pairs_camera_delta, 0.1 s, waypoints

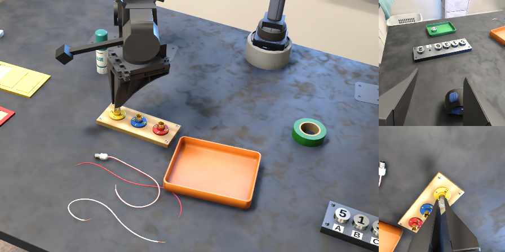R -136 -47 1043, -7 75 66, -46 -61 65, 10. L 431 21 930, -59 75 -28, -72 -34 61, 75. Camera 705, 6 -75 -66

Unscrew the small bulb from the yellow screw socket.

R: position x=+0 y=+0 z=+1 rotation rx=+0.0 ry=-1.7 rz=-1.5 grip=-3 | L: position x=+0 y=+0 z=+0
